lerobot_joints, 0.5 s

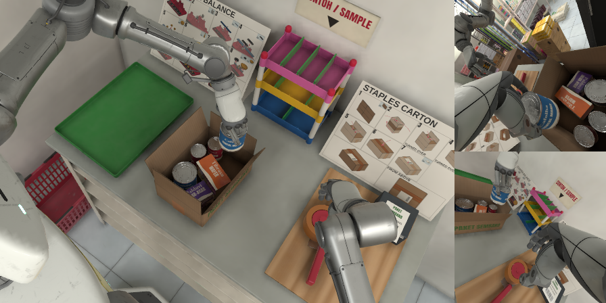R joints 30 63 -33 121 62 -63 14, 601 -279 1122, 0 0 -100, 78 63 0, 59, tips 12 13 134, 25 88 136, 7 89 136, -12 89 131. L joints 84 44 -91 89 124 -47 -80, 648 61 1085, 21 -6 -98, 50 87 6, 47, tips 11 -7 134, 17 -92 136, 7 -48 68, -11 -47 60. Torso joints 926. Base. Camera 123 -284 2024, 42 28 -86, 64 -76 6
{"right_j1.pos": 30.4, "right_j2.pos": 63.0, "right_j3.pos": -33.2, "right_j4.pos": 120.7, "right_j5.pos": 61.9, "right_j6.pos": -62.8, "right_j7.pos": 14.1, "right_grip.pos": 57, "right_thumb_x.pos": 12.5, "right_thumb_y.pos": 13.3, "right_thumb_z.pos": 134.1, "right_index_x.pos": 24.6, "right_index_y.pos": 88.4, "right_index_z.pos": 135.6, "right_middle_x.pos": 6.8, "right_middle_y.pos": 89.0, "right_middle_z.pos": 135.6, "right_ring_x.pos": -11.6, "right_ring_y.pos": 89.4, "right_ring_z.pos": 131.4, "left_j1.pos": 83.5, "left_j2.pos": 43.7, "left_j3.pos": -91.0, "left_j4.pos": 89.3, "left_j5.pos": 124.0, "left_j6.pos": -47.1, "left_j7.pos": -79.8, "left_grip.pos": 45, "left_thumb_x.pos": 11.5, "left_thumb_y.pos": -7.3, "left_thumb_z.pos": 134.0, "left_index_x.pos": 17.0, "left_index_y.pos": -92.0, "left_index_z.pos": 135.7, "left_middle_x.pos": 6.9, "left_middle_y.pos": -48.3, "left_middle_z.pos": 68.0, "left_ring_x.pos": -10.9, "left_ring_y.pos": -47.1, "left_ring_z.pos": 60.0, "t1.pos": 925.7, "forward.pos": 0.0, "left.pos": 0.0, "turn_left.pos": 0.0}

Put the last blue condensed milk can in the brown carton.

{"right_j1.pos": 30.3, "right_j2.pos": 63.1, "right_j3.pos": -33.2, "right_j4.pos": 120.9, "right_j5.pos": 61.8, "right_j6.pos": -62.7, "right_j7.pos": 14.2, "right_grip.pos": 57, "right_thumb_x.pos": 12.6, "right_thumb_y.pos": 13.2, "right_thumb_z.pos": 134.1, "right_index_x.pos": 24.6, "right_index_y.pos": 88.6, "right_index_z.pos": 135.6, "right_middle_x.pos": 6.7, "right_middle_y.pos": 89.0, "right_middle_z.pos": 135.6, "right_ring_x.pos": -11.5, "right_ring_y.pos": 89.2, "right_ring_z.pos": 131.4, "left_j1.pos": 73.0, "left_j2.pos": 34.1, "left_j3.pos": -91.0, "left_j4.pos": 74.8, "left_j5.pos": 121.4, "left_j6.pos": -45.1, "left_j7.pos": -89.2, "left_grip.pos": 30, "left_thumb_x.pos": 14.5, "left_thumb_y.pos": -37.1, "left_thumb_z.pos": 131.0, "left_index_x.pos": 19.0, "left_index_y.pos": -62.5, "left_index_z.pos": 131.7, "left_middle_x.pos": 6.9, "left_middle_y.pos": -47.6, "left_middle_z.pos": 68.5, "left_ring_x.pos": -10.9, "left_ring_y.pos": -46.5, "left_ring_z.pos": 60.4, "t1.pos": 926.6, "forward.pos": 0.0, "left.pos": 0.0, "turn_left.pos": 0.0}
